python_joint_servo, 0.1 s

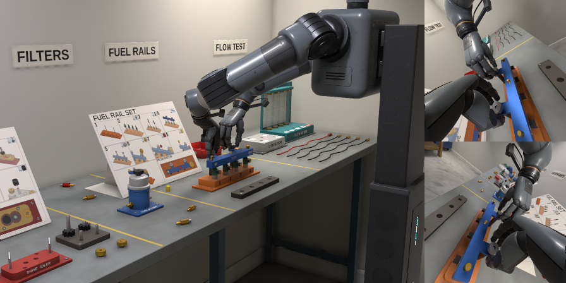R joints 59 53 -81 102 88 -36 -28, 528 -53 121, 1 -1 -100, 16 99 -1, 29, tips 17 24 124, 26 69 124, 6 69 125, -13 40 67. L joints 39 52 -59 105 73 -48 -22, 527 80 122, 0 1 -100, -31 95 1, 30, tips 17 -24 124, 26 -70 125, 6 -70 125, -13 -40 66. Torso joints 828. Base. Camera -552 1517 544, 59 -78 -21, -80 -60 0
right.servo_j([1.036, 0.929, -1.410, 1.778, 1.544, -0.635, -0.496])
right.gripper.move(0.029)
right.move_thumb(0.017, 0.024, 0.124)
right.move_index(0.026, 0.069, 0.124)
right.move_middle(0.006, 0.069, 0.125)
right.move_ring(-0.013, 0.040, 0.067)
left.servo_j([0.679, 0.905, -1.022, 1.836, 1.269, -0.830, -0.377])
left.gripper.move(0.030)
left.move_thumb(0.017, -0.024, 0.124)
left.move_index(0.026, -0.070, 0.125)
left.move_middle(0.006, -0.070, 0.125)
left.move_ring(-0.013, -0.040, 0.066)
torso.move(0.828)
base.move(0.000, 0.000, 0.000)

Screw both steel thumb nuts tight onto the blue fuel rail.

right.servo_j([1.053, 0.824, -1.322, 1.589, 1.856, -0.894, -1.043])
right.move_index(0.025, 0.069, 0.125)
left.servo_j([0.542, 0.880, -0.979, 1.926, 0.836, -0.825, 0.147])
left.move_middle(0.006, -0.070, 0.124)
left.move_ring(-0.013, -0.040, 0.067)
